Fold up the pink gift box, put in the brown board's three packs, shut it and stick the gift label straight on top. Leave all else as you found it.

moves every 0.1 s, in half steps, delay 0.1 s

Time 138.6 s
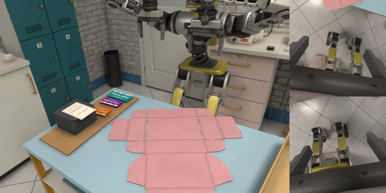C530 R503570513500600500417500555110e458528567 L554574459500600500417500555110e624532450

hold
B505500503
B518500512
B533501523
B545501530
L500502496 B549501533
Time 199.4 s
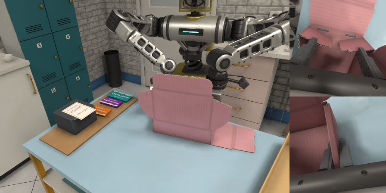C530 R503628422475579444409500541009e468543485 L551617406499600499459498409080e618544426

R498544502506500498510
R498546502506500498505
R498546502
hold
hold
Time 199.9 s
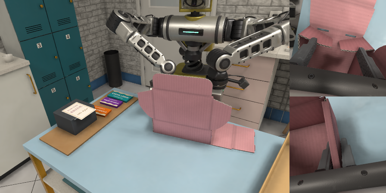C530 R504630423477581447409500540014e468544485 L551617406499600499459498409080e618544426

R494538498
hold
hold
R492520498
R492502498
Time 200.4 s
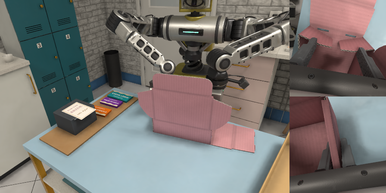C530 R504630423478583448408501540014e467544485 L551617406499600499459498409080e618544427

R494492496
R496484496494502504486
R498484496
R496490496
R496492496
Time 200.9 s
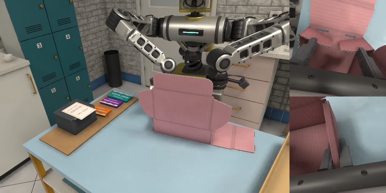C530 R503628423476582448409499541008e468542486 L551617406499600499459498409080e618544427

R496492496
hold
hold
hold
R496506494
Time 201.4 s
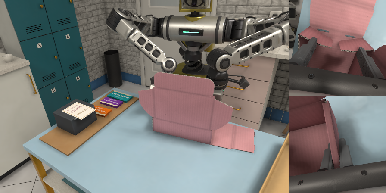C530 R503627423475582448409498541008e468542485 L551617406499600499459498409080e618544427

R496514496496500498504
R496518496
R496522496498500502500
R496532496
R496538496
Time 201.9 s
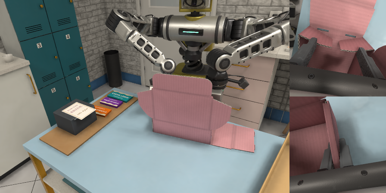C530 R503628423476581447409500541009e467543486 L551617406499600499459498409080e618544427

R496540496500500500500
R496540498502500500508
R496544498
R496542496
R496538496
